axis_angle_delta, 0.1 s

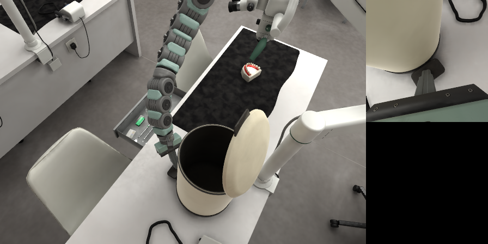R 489 -366 149, 50 -1 -87, -2 -100 0, 0. Base. Camera 832 -604 1185, -42 32 -85, 56 83 3

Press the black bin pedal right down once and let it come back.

position: -0.1 -0.1 2.8; rotation: 0.40 -0.71 0.58 0.9; gripper: 0.1
base: 0.0 0.0 0.0
